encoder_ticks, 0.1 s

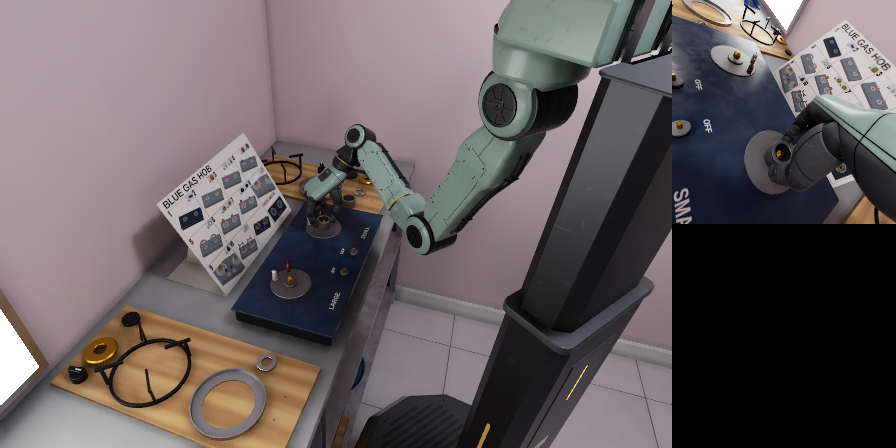R joints 4 17 96 38 -105 -70, 564 90 91, -2 0 -100, 19 98 -1, 21, tips 20 28 148, 20 82 150, 9 54 75, -13 51 67. Torso joints 687. Base. Camera -322 630 865, 66 -44 -61, -54 -84 1
2094,2242,3135,2480,856,1251,21,20,28,148,20,82,150,9,54,75,-13,51,67,687,0,0,2048

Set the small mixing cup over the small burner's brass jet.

2096,2242,3133,2484,858,1256,20,20,27,148,20,83,150,9,54,75,-13,50,67,687,0,0,2048
